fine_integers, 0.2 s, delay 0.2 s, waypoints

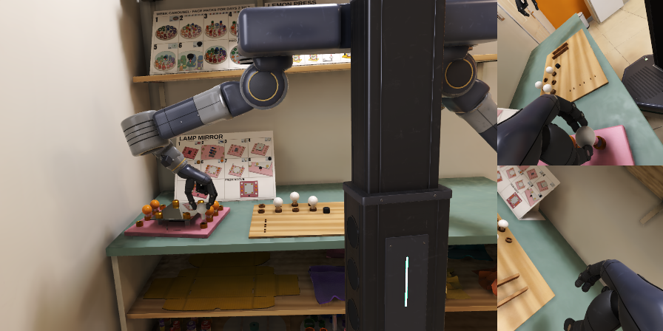R 417 -310 254, 14 4 -99, 96 26 14, 50, tips 15 14 124, 24 79 126, 6 79 125, -10 41 66, -22 39 60. L 402 397 92, 0 -1 -100, -4 100 -1, 26, tips 15 -26 124, 24 -67 125, 6 -67 125, -10 -43 56, -22 -42 51. Base. Camera -800 316 460, 98 -6 -20, -8 -100 -6
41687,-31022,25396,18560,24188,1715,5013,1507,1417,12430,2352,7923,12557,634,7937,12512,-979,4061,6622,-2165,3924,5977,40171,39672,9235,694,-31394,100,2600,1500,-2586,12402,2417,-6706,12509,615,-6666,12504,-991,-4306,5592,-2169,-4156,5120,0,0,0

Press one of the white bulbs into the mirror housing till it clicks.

41698,-31054,25389,18578,24205,1759,5064,1513,1284,12431,2404,7957,12556,632,7941,12508,-986,4089,6632,-2151,3930,5978,40371,39656,7635,705,-31382,53,1169,1894,-5913,11168,2185,-5006,11929,577,-4957,11802,-1002,-4333,5572,-2131,-4156,5121,-2,27,2
